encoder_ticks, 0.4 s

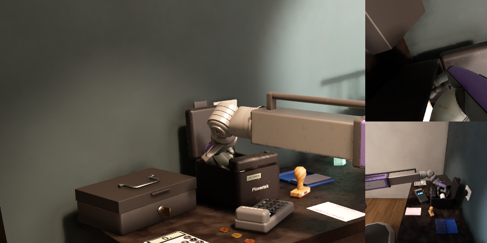R joints 30 92 228 -41 -60 14, 682 -508 67, -34 -41 -85, 72 -70 5, 55, tips 16 12 122, 24 82 123, 6 82 123, -8 30 71, -18 30 62. Torso joints 520. Camera 455 1037 492, 21 -96 -18, -98 -21 -5
2392,3090,228,1584,1363,2213,55,16,12,122,24,82,123,6,82,123,-8,30,71,-18,30,62,520

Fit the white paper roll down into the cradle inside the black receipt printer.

2393,3105,228,1590,1352,2201,60,15,10,122,24,85,123,6,85,123,-9,31,77,-18,32,69,520
